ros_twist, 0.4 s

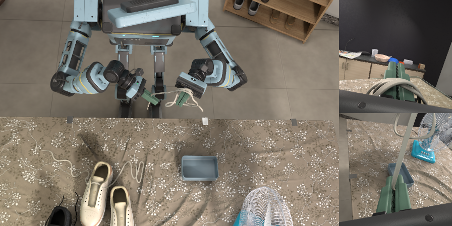R 505 59 336, 41 81 -42, 87 -20 45, 3. L 593 144 497, 86 -49 17, -49 -87 0, 2. Camera 1219 -3 1694, -44 8 -90, 2 100 8

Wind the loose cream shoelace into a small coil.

right_twist: {linear: {x: 0.035, y: 0.021, z: -0.188}, angular: {x: 0.54, y: 0.92, z: -0.71}}
right_gripper: {position: 0.000}
left_twist: {linear: {x: -0.015, y: -0.048, z: 0.022}, angular: {x: 0.00, y: 0.00, z: 0.06}}
left_gripper: {position: 0.006}
